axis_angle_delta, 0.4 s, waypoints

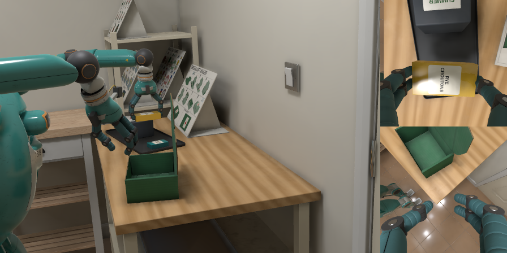R 374 -384 219, 29 32 -90, 76 -65 2, 36, tips 0 -27 146, 12 26 147, -12 26 147. L 556 327 132, -2 14 -99, 100 7 -1, 98, tips 0 59 146, 12 -56 147, -12 -56 147. Base. Camera 280 -1489 539, 24 94 -25, 96 -26 -6

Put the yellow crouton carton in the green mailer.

right position: 0.0 0.0 0.0; gripper: 3.6; thumb: 0.0 0.0 0.0; index: 0.0 0.0 0.0; middle: 0.0 0.0 0.0
left position: -2.6 -11.8 -0.1; rotation: -0.09 0.03 -1.00 26.8; gripper: 8.3; thumb: 0.0 -1.9 0.1; index: 0.0 1.5 0.1; middle: 0.0 1.7 0.1
base: 0.0 0.0 0.0
